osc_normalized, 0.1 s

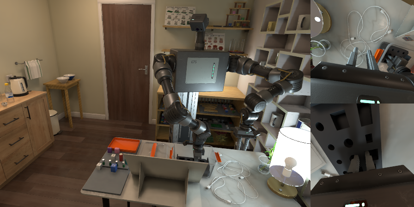R 308 -46 36, -1 0 -100, -95 31 1, 19. L 449 159 233, 8 -5 -100, -23 -97 3, 26. Base. Camera 1248 -516 838, -92 18 -36, 18 98 3

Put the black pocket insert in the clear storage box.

[0.001, 0.002, -0.019, 0.000, 0.000, 0.000, 1.00, 0.000, 0.000, 0.000, 0.000, 0.000, 0.000, 0.52, 0.000, 0.000, 0.000]
